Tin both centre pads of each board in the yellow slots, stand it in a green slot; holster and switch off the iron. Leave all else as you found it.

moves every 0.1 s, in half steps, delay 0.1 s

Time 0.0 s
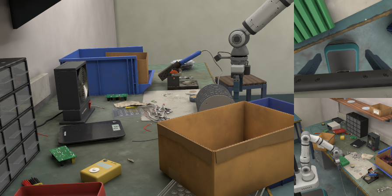C515 R589597601500600500538500592110e654482565

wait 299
R500486500500500500460
R498468501500500500460
R496448505500498500460
R491434512500496500460
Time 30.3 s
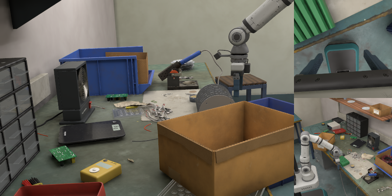C515 R589593601500600500538500592094e657482563

R484426525500494500460
R475422537500492500465
R467422546500490500500
R462424552500488500500
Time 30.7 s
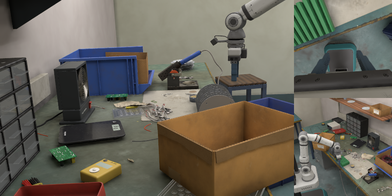C515 R586578606500600500534500594062e659481563

R460426556500486500500
R461428558500486500500
R461428558500486500500
R460428556500486500500
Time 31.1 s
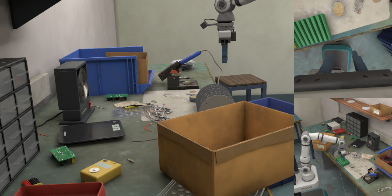C515 R578562618500600500525500597045e653483568

R460428556502486499500
R462428555502486499500
R465436550500488500500
R472446542500490500500
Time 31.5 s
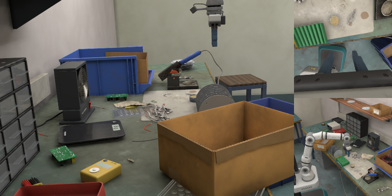C515 R568544631500600500513500599045e641487577

R480460530501492502500
R485474519
R492488509500498500500
hold
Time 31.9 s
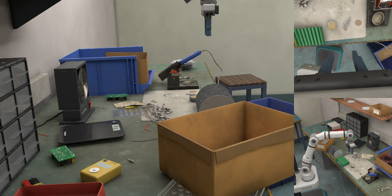C515 R564537637500600500509500600045e637489581

hold
hold
hold
hold
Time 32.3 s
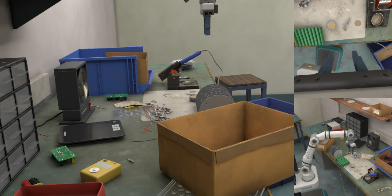C515 R564537637500600500508500600045e637489581

hold
hold
hold
hold
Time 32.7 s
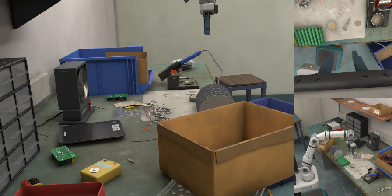C515 R564537637500600500508500600045e637489581

hold
hold
hold
hold
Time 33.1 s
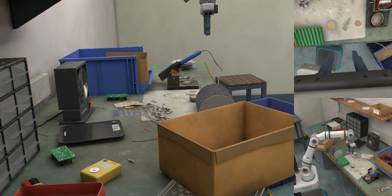C515 R564537637500600500508500600045e637489581

hold
hold
hold
hold
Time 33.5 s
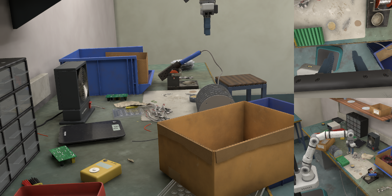C515 R564537637500600500508500600045e637489581

hold
hold
hold
hold
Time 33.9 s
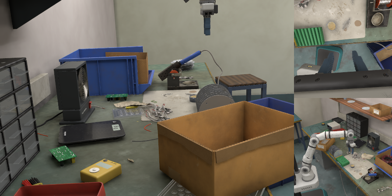C515 R564537637500600500508500600045e637489581

hold
hold
hold
hold
